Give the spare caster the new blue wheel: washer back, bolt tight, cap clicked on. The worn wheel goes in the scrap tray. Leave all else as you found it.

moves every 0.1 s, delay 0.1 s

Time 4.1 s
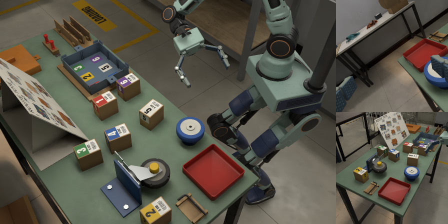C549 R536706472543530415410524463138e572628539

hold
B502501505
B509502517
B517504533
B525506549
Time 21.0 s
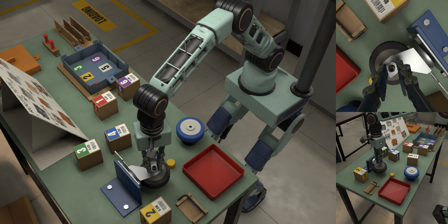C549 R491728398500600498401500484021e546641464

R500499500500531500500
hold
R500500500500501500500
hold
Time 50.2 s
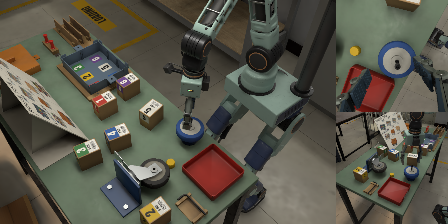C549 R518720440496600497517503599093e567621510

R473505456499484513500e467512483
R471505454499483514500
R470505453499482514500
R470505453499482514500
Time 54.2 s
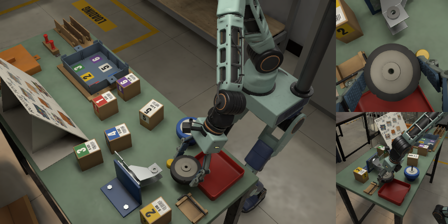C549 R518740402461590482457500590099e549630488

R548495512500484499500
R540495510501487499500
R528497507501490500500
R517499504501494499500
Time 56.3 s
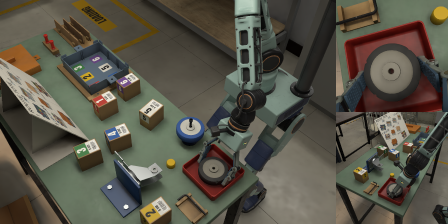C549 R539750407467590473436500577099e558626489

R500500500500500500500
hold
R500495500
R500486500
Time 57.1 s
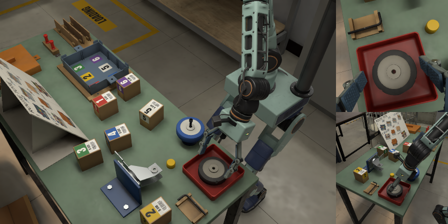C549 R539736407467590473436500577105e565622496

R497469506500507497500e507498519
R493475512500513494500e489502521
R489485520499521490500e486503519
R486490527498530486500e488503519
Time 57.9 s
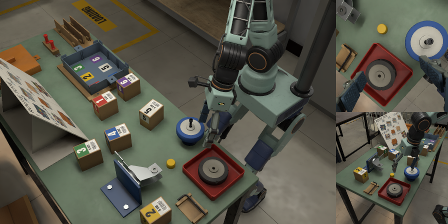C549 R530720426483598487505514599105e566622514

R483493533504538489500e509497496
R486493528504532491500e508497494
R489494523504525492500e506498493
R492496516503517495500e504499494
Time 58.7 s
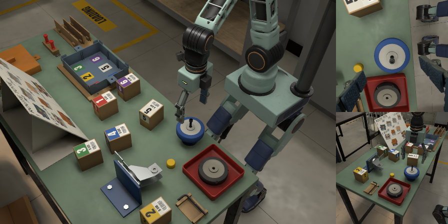C549 R521716444500600500568500573105e570621513

R500507500500500500460
R499515501500500500460
R499519501500500500460
R500519500500500500460
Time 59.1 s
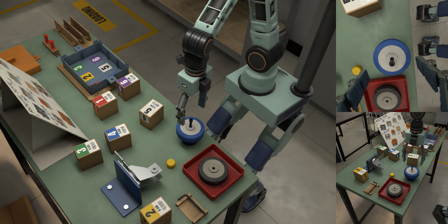C549 R521720444500600500568500573088e569621512

R500515500500499500460
R500510500500500500460
R500504500500500500473
R500501500
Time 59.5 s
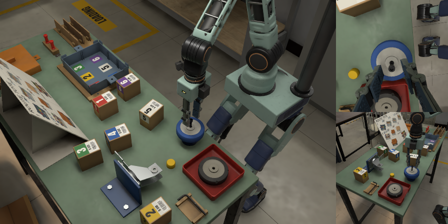C549 R521726444500600500568500573031e566622511

hold
hold
R500500500500500500474
hold
hold
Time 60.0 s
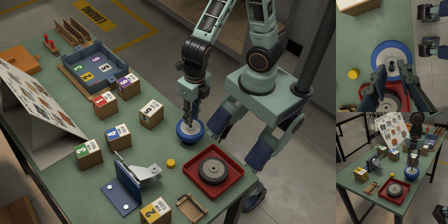C549 R521726444500600500568500573020e565622512

hold
hold
hold
R500498500
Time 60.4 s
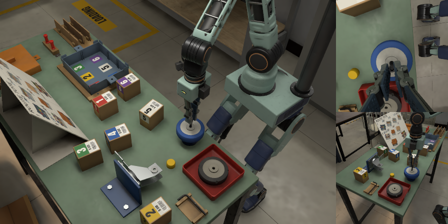C549 R521726444500600500568500573010e565622512

R500488500
R501477498500499500500
R506478489500494500500
R511486477500487500500
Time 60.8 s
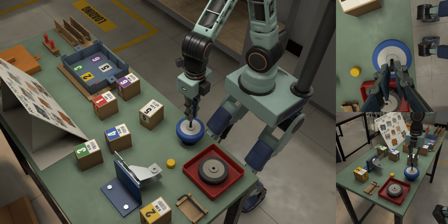C549 R521721444500600500568500574010e568621512

R518495464500480500500
R522500456500476500500
R523503451500473500500
R524505451500472500500
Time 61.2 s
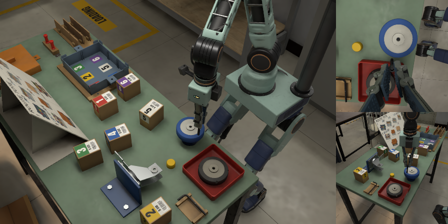C549 R528717430500600501545500589010e561623507

R523511457499474500500
R522518464498476500500
R516518476498482500500
R510514486499488500500
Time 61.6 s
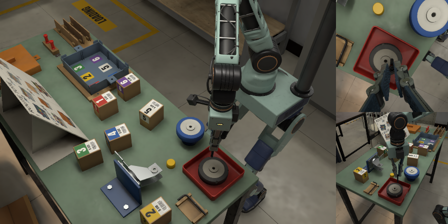C549 R538722411500600501507499600010e547630495

R505507495
hold
hold
hold
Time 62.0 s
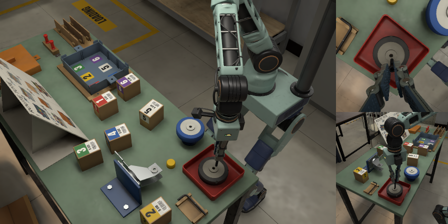C549 R541726407499600501496499600010e544632492

hold
R498501499500499500500
R496503499
R496504500
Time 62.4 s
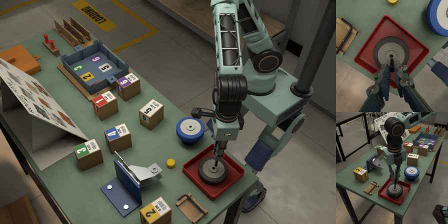C549 R540726407499600500496500600010e543632492

R497504500
R499505500
R499506500
R499506500
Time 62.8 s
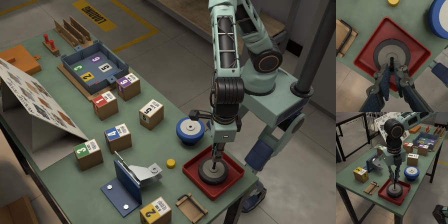C549 R539728407500600500496500600010e542633491

R500505500
R500505500
R500505500
R500506500
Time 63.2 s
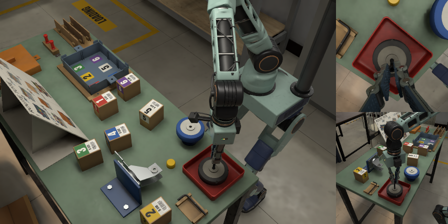C549 R539731407499600500496500600010e541634491

R501506500
R501505500
R500505500
R500506500
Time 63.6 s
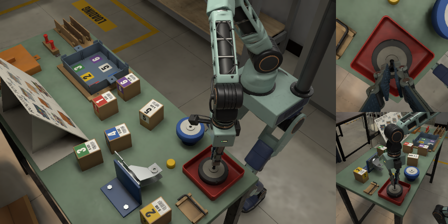C549 R539733407499600500496500600010e541634490

R500506500
R500505500e495503499
R499505500
R499505500
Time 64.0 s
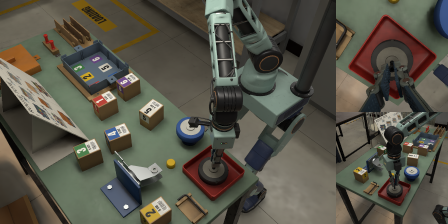C549 R539736407499600500496500600010e539635489

R500505500
hold
hold
hold
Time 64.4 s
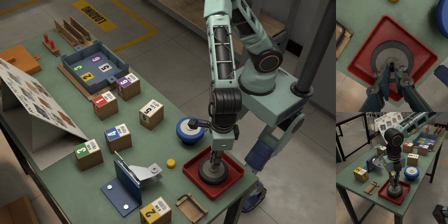C549 R539737407499600500496500600010e539636489

R500499500500500500540
R500499500500500500540
R500498500500500500540
R500497500500500500540
R500492500500500500540
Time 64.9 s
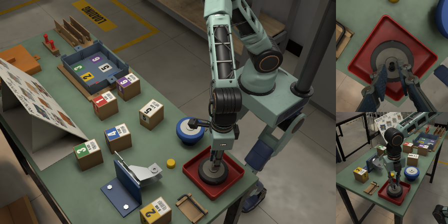C549 R539737407499600500496500600029e539636489

R500486501500500500540
R498479506500499502540
R494476512499497504540
R487483527498494508532
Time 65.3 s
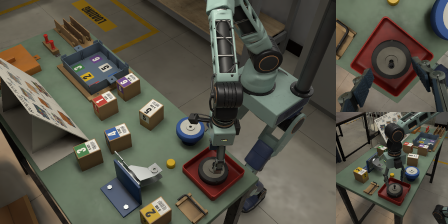C549 R539731408498600500495500600086e542633491

R481494539498490511500
R481499540498490512500
R484501536498491511500e530488533
R483502536499491511500e509500541
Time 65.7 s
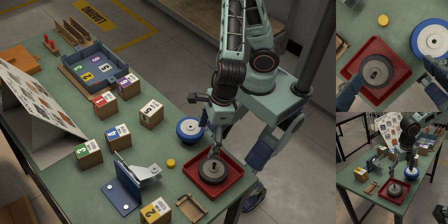C549 R532726422484599495482502598118e556625506

R480500540498490512500e496510553
R480499540497491512500
R486498531498493509500
R492499517500496506500
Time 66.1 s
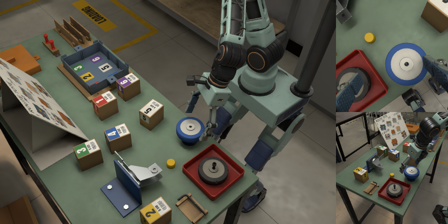C549 R524727439468594488468501595118e557628528

R495501508
hold
R500500500
hold
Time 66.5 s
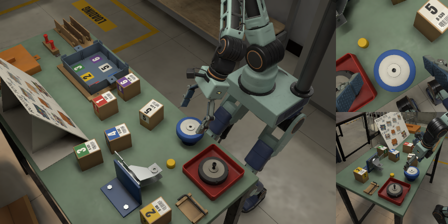C549 R521727444463592486464500593118e558630535

R500504500
R500514500
R500523500
R500527500e506491481
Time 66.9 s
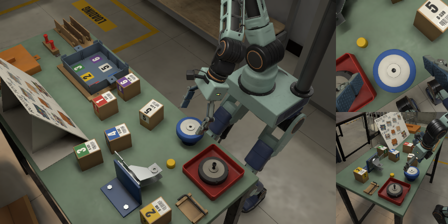C549 R521729444463592487464499593118e558629533

R501525500500499500500e507491480
R501520500
R500513500
R500506500
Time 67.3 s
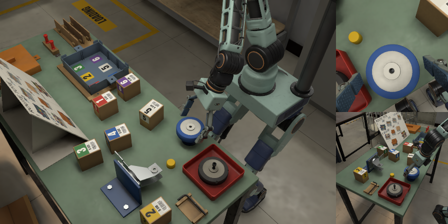C549 R521740444463592487464499593118e560625524

hold
hold
R500500500500500500467
hold
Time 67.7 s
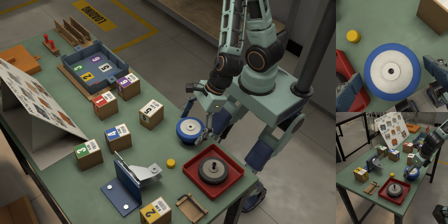C549 R521742444463592486464499593118e561625523

hold
hold
hold
hold
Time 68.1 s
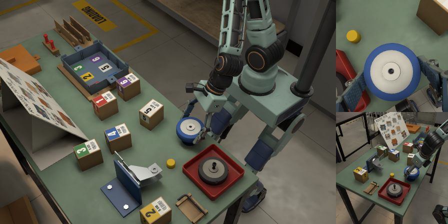C549 R521742444463592486464499593099e561625523

R500499500
R500493500
R499486499
R494486490
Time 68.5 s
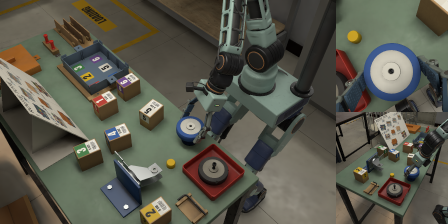C549 R521740444463592487464499593099e560625524

R487492478500501500500
R483498470500502500500e504492460
R481501467e494497462
R480502466499501501500e475508471
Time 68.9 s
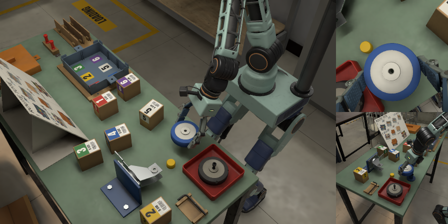C549 R515737434463592488466499594099e559624516

R478505463499502500500e463515473
R477505461e462519472
R479504465499501501500e469518476
R482502473
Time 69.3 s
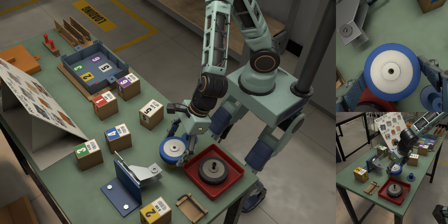C549 R506739418464592488468499595099e545630503

R485500479
R487499483
R489499486
R491499490
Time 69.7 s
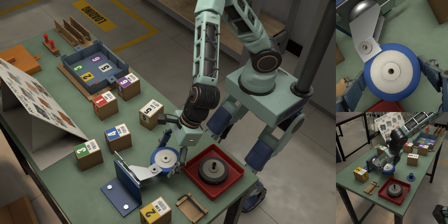C549 R499740409463592488468499595099e537636496

R496499495
hold
hold
R500499500
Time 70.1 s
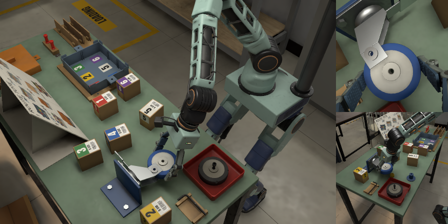C549 R498739407463592488468500595099e535638494

hold
R499500499
R498500497
R497499496
R497499496
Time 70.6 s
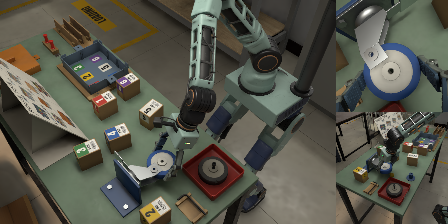C549 R497740406463592488468500595099e534638494

R498500497
hold
R499500498
R499501498
